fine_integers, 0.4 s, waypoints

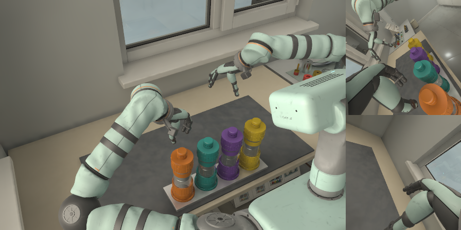R 526 -83 271, 0 0 -100, 89 45 0, 81, tips 12 -10 103, 18 87 105, 4 90 105. L 410 146 262, -1 -2 -100, -38 92 -2, 41, tips 13 -12 104, 18 -66 105, 4 -66 105. Base. Camera -157 447 886, 68 -34 -65, -46 -89 -3
52557,-8344,27119,16521,26710,-59,8060,1245,-1009,10332,1801,8734,10486,359,8961,10532,40976,14583,26198,6069,-30724,359,4117,1298,-1202,10404,1790,-6587,10507,360,-6571,10489,0,0,0

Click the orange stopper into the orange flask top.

52676,-8331,27073,16639,26649,-47,8060,1245,-997,10373,1803,8891,10427,353,8982,10529,49685,12431,27550,8050,-30352,100,8060,1251,1066,10315,1796,-8846,10440,324,-8989,10514,-58,-58,4
